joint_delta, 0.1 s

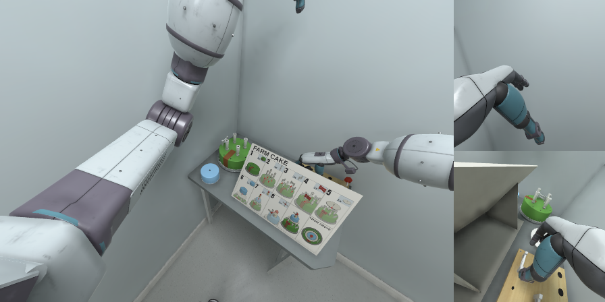R joints 104 63 -125 99 -53 32 130, 600 -299 76, -11 9 -99, 52 86 2, 46, tips 22 12 154, 21 104 155, 8 54 92. L joints 83 4 -24 100 36 -84 37, 732 -119 719, 38 -55 -74, -79 22 -57, 119, tips 22 14 152, 30 -130 154, 6 -130 154. Torso joints 558. Base. Camera 122 10 689, 70 9 -71, 13 -99 0

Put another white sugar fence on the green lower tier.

R477492506488507489484501t500500500i500500500m500500499 L500500500499500500500500t500500500i500500500m500500500 B500500500
